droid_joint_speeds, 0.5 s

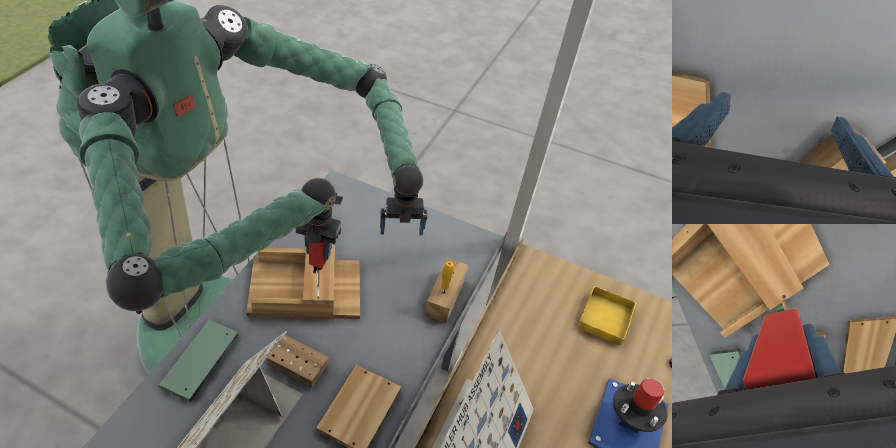R joints 85 46 -95 121 -98 84 -23, 642 -130 287, 0 1 -100, 99 15 0, 42. L joints 53 43 -68 102 63 -90 -8, 749 202 131, 0 0 -100, 88 48 0, 110. Torso joints 850. Base. Camera 1259 -1173 1612, -34 62 -71, 87 49 2

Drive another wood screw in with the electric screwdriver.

[-0.03, 0.00, -0.02, -0.01, -0.04, -0.02, 0.00, 0.71, 0.00, 0.00, 0.00, 0.00, 0.00, 0.00, 0.00, 0.00, 0.000, 0.000, 0.000, 0.000]
